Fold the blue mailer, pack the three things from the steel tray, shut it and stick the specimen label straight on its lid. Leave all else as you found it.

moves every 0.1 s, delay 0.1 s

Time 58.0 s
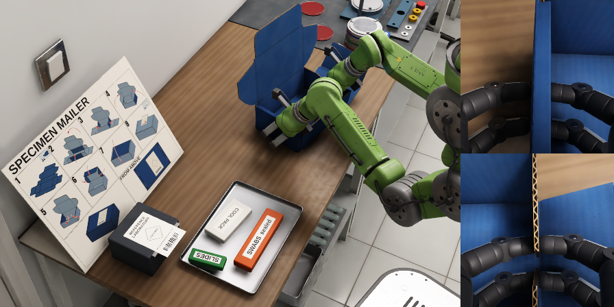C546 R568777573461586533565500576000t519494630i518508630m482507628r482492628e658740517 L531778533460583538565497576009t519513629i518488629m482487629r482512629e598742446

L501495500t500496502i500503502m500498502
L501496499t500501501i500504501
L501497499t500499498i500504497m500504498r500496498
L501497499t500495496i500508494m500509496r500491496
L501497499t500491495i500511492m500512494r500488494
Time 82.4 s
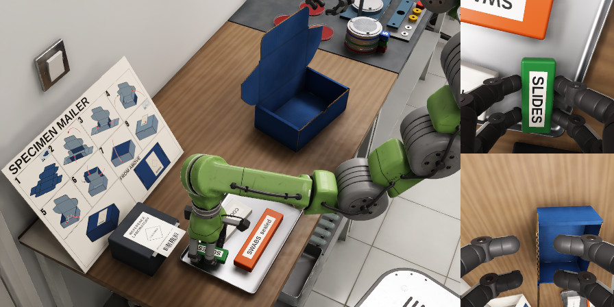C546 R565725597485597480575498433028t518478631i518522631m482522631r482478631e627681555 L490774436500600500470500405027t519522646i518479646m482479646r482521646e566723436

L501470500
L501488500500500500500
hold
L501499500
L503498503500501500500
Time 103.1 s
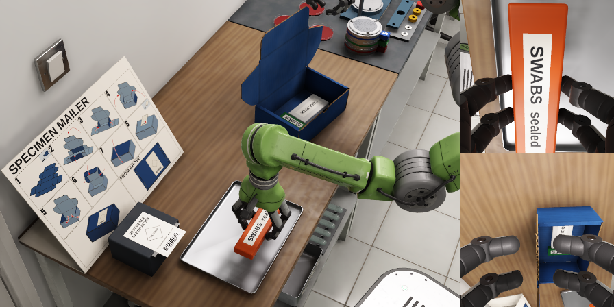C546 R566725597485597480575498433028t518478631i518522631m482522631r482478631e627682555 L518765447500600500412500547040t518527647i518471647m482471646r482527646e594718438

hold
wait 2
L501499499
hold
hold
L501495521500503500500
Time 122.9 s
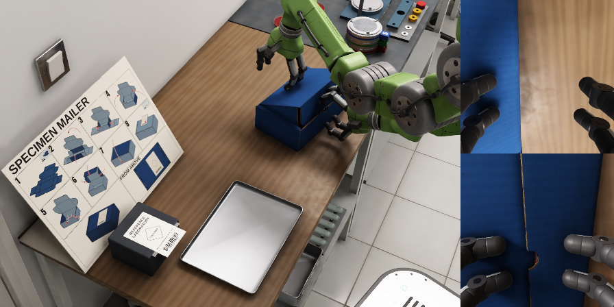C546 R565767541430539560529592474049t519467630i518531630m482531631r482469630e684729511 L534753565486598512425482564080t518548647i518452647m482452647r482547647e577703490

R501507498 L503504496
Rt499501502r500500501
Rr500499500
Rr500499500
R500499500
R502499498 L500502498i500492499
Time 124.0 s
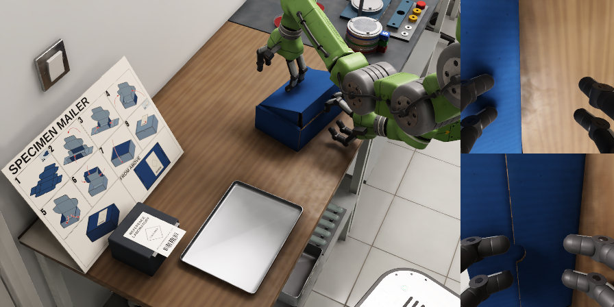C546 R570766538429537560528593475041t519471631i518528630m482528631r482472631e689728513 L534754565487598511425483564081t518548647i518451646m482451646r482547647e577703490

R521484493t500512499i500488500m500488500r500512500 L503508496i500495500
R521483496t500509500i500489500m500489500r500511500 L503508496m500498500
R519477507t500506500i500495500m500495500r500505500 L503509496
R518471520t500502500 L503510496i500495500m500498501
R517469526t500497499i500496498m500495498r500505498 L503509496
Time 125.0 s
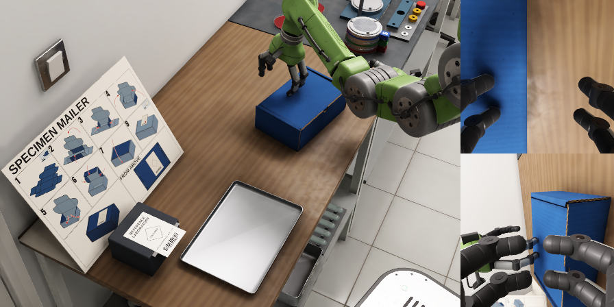C546 R584747548430541558533591475014t519484631i518513630m482513630r482487630e705720508 L535757564487599511425483564077t518545647i518452646m482455647r482544647e578705489

R495496506497490485500t500491500i500512500m500513500r500488500 L500482494502500503500t500490500i500513500m500512500r500488500
R495495505497489485500t500492500i500511500r500489500 L499485489504499505500t500489500i500512500m500512500r500488500
R495495505496489484500t500496500 L498492482506499507500t500488500i500512500m500512500r500488500
R495495505497489484500 L497497478507499509500t500488500i500512500m500512500r500488500
R494496506497489484500 L496500476507499510500t500495500i500511500m500505500r500495500
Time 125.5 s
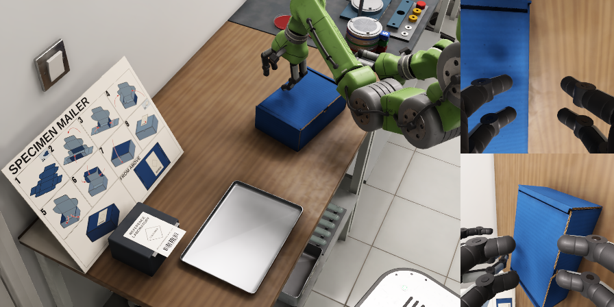C546 R582746551435564542561576479036t519474631i518526630m482525630r482474630e695719502 L534751558477596519427470561038t518526647i518472646m482474647r482526647e582712480

R494496507496489484500 L496501477507500510500t500495500i500505500m500505500r500495500
R494496506496489484500 L496501477507500510500t500499500i500501500m500502500r500499500
R494496506497489484500 L497501477508499511500t500495499i500504499m500507498r500493498
R495496507497489484500 L497501477508499511500t500499500i500502500m500501500r500498500
R495496506497488484500 L497501476507499510500t500497499i500504499m500504499r500496499
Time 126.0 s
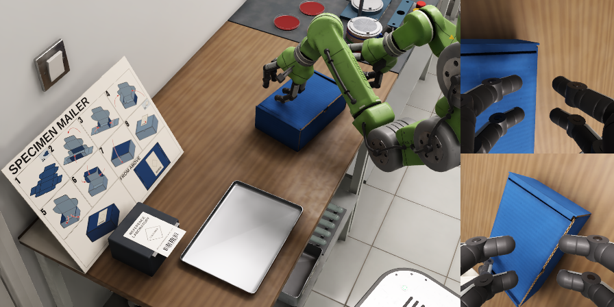C546 R579745555448581527582556489036t519474631i518526630m482526630r482474630e679718506 L532751547461587530433451556026t518521646i518479646m482481646r482520646e589721466

R495497508498485485500 L497500476507499510500t500501501i500500501m500498501r500502501
R495499510499482485500 L497501477508499510500
R496500512500478485500 L497502477508499510500
R496501513501475486500 L497501477508499511500
R496501513502474487500 L497501477508499511500
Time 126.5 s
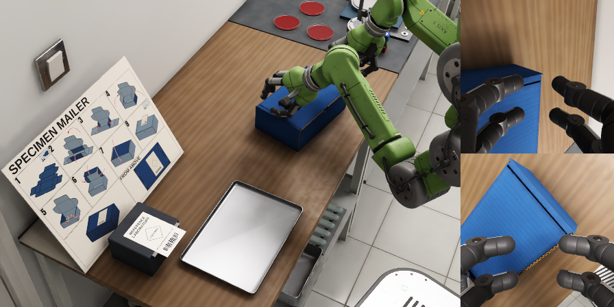C546 R576745560467594510593531518036t519474631i518526630m482526630r482474630e661713515 L529751535445573541444432546026t518521647i518479647m482479647r482521647e598728447

R497501513502474487500e474479518 L497501477508499510500e510502481
R496502513502473486500 L497501477507500510500e518504468
R496502513502473486500 L497501476508500511500
R496502513502473487500 L497502476508499511500
R496502512502475488500 L497501478508499510500
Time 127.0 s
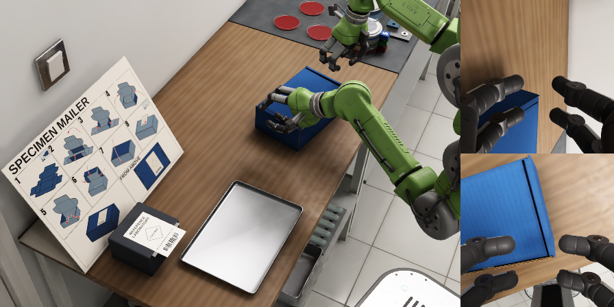C546 R574746567488599502578508562036t519474631i518526630m482526630r482474630e647702525 L527751523432555549458417535026t518521647i518479647m482479647r482521647e609730430

R498501507501484492500 L499500487505500507500
hold
hold
hold
B500503501
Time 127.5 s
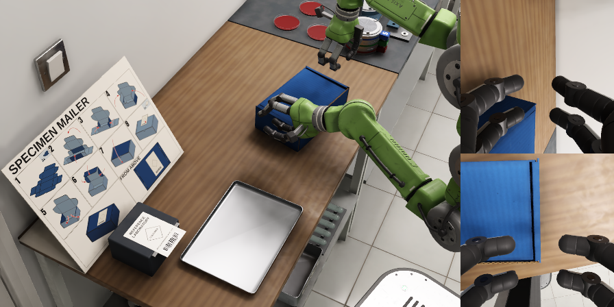C546 R574747570498600502565500576036t519474631i518526630m482526630r482474630e640697529 L526751519428547552464412530026t518521647i518479647m482479647r482521647e614729422

B499510505
B498521511
L498500496 B497532516
B496541520
B494549524
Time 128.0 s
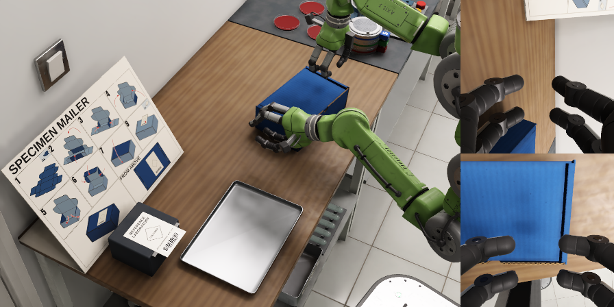C546 R564747559497600501563501578036t519474631i518526630m482526630r482474630e633697522 L519751507426547549464412529026t518521647i518479647m482479647r482521647e610729415

B493555527
B493558529
R502499500 B493559530
B493558530
B493555528
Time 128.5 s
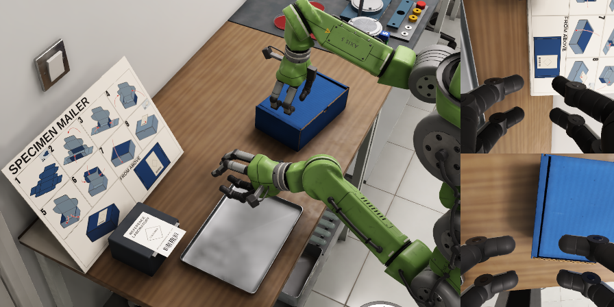C546 R536746523497600501554500584036t519474631i518526630m482526630r482474630e610697495 L497751466422547541460412525026t518521647i518479647m482479647r482521647e598729386

B494550526
B495544522
B496536518
B497526513
B499515508
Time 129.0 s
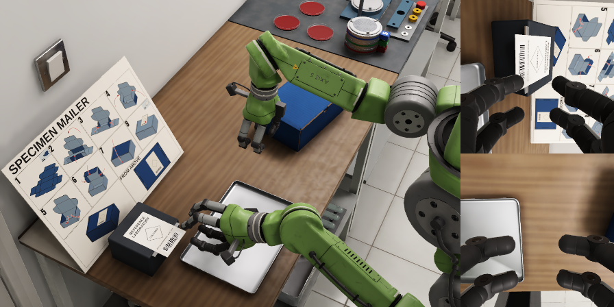C546 R518746493497600502547500588036t519474631i518526630m482526630r482474630e593697470 L483751432419547535458412521026t518521647i518479647m482479647r482521647e590729360

hold
hold
hold
hold
hold
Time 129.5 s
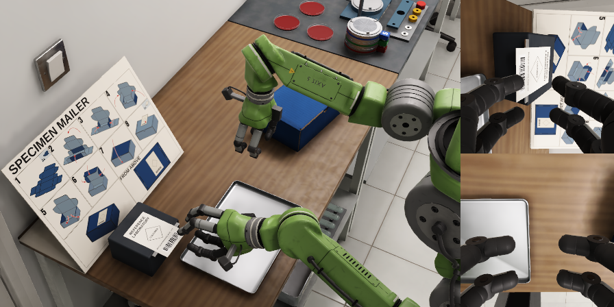C546 R516747491497600501546501589036t519474631i518526630m482526630r482474630e590697466 L482751431418547534458412521026t518521647i518479647m482479647r482521647e589729357

hold
hold
hold
hold
hold
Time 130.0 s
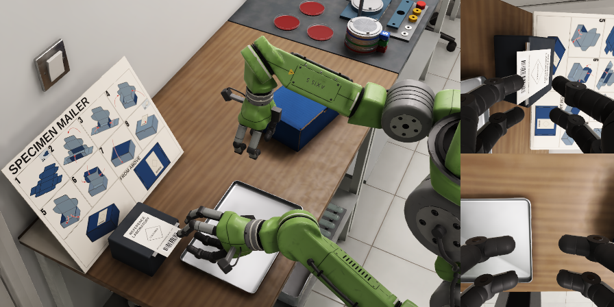C546 R516746490497600501546500589036t519474631i518526630m482526630r482474630e590697466 L482751430418547534458412521026t518521647i518479647m482479647r482521647e589729356

L498509500503499506500t500498499i500502499m500502499r500498499
L495520499506499511500t500494498i500507498m500507498r500493498
L494525499507500513500t500498500i500502500m500502500r500498500
L494523499507500513500t500498499i500503499m500503499r500497499
L493517502506500510500t500501501i500498501m500498501r500502501
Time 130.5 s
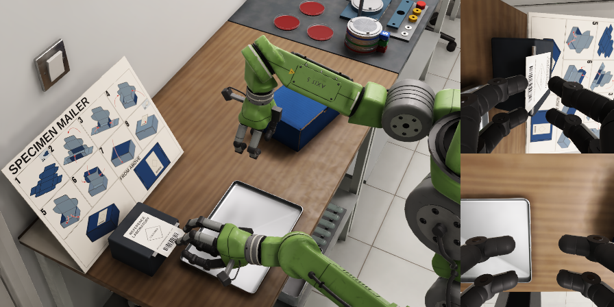C546 R516746490497600501546500589036t519474631i518526630m482526630r482474630e590697466 L479759430412531536472405514019t518518646i518483646m482483646r482517646e590730355

L493511506505501507500
L492504507
L492501505
L491499504
L492499504
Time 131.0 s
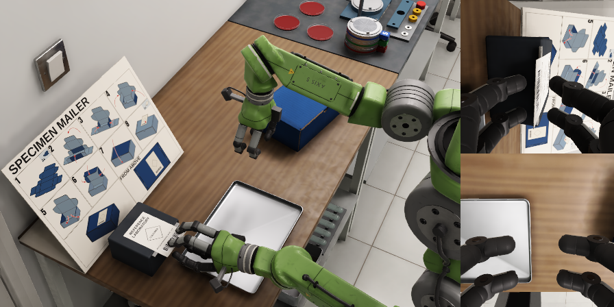C546 R516747491497600501546500589036t519474631i518526630m482526630r482474630e590697466 L474763433410521538481402509021t518519647i518481647m482482647r482519646e587732359

L495499503
hold
hold
Lt500496500i500503500m500503500r500498500
L502499499501500501500t500494500i500505500m500505500r500495500
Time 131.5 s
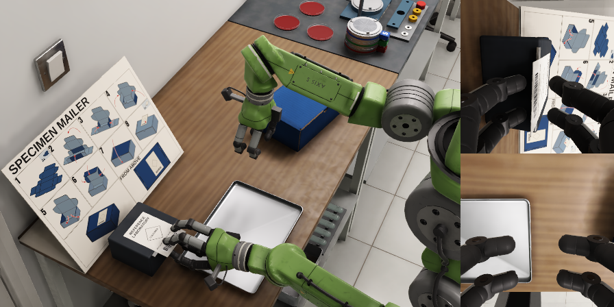C546 R516747490497600501546500589036t519474631i518526630m482526630r482474630e590697466 L472763434410521538480402509021t518518647i518481647m482482647r482519646e585732361

Lt500494500i500505500m500505500
L501500500500500500500t500494500i500505500m500505500r500495500
Lt500494500i500505500m500505500r500495500
Lt500494500i500505500m500505500r500495500
Lt500495500i500505500m500505500r500495500
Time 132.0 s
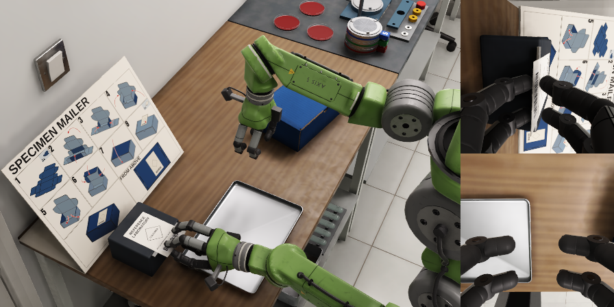C546 R516747490497600501546500589036t519474631i518526630m482526630r482474630e590697466 L472763434410521538481402508004t518508647i518489647m482489647r482512647e585732361

Li500506500m500505500r500495500
L501498499m500505500r500495500
L501494499t500494497i500507497m500506497r500494497
L501488499t500485492i500517490m500517490r500483490
L503480498499500499500t500478487i500528482m500527482r500473483
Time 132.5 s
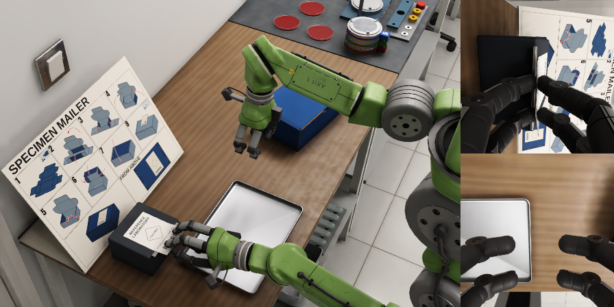C546 R516747490497600501546500589036t519474631i518526630m482526630r482474630e590697466 L472762434410521538481402508000t518505647i518493647m482494647r482507646e586732360

L507472496498500497500t500477486i500530480m500529481r500472482
L510468494497500495500i500530481m500528482
L513467493497500494500t500479487r500473483
L520468490496500493500
L524472488495500492500
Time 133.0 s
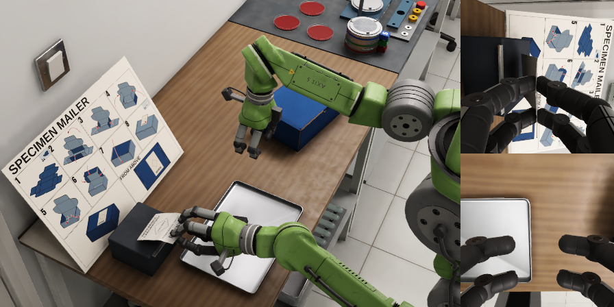C546 R516747490497600501546500589036t519474631i518526630m482526630r482474630e590697466 L479745430412532536471405513000t518504646i518493646m482495645r482505645e591729356

L517483491496500494500
hold
hold
hold
hold
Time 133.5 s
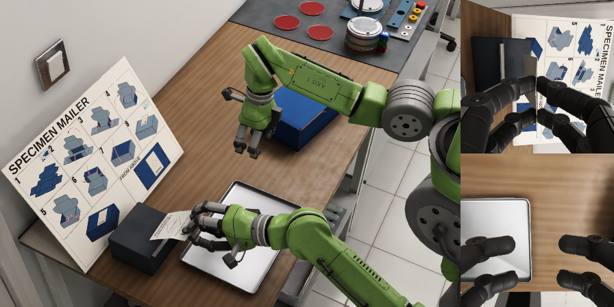C546 R516747490497600501546500589036t519474631i518526630m482526630r482474630e590697466 L483741428414538535466407516000t518504646i518493646m482495645r482505645e592728354

hold
B500495498
B501486495
B502475491
B502466488
